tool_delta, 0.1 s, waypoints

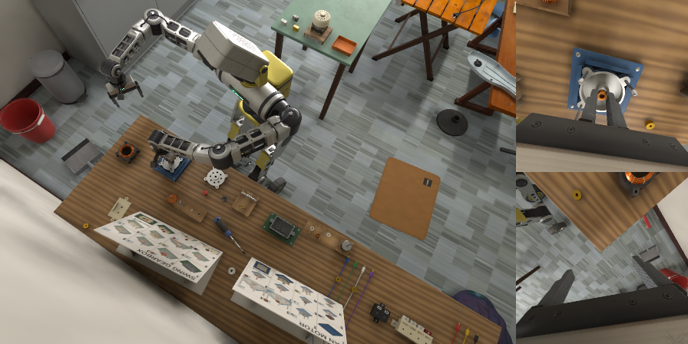R -561 1232 847, 0 100 0, -87 0 -49, 105. L -373 1337 590, 0 100 0, -85 0 52, 17. Base. Camera 1394, 3 93 37, 100 -3 0

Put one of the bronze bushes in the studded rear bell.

R500500500500500501500 L499499509500500500483 B500500500
